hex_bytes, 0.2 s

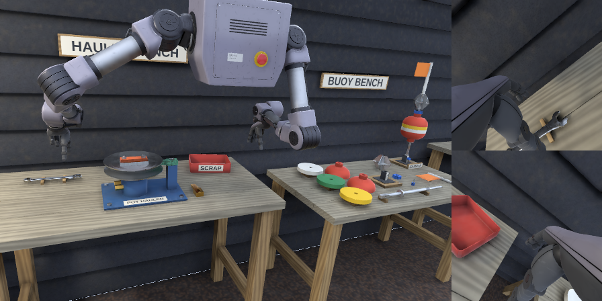R 183 437 1489, 0 100 0, -36 0 93, 96, tips 15 -12 123, 26 105 124, 5 106 125, -16 106 122, -40 102 103. L -632 458 1223, -1 100 0, 36 1 -93, 92, tips 15 7 124, 25 -99 126, 5 -100 125, -11 -40 66, -27 -37 60. Base. Camera 580, 2 31 95, 100 -8 0

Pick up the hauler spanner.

8008008008008008000008008008008008008008008008008008008008008008006D779899D7FD7E98193C08027A78007F9861801800854800800800800800800800800800800
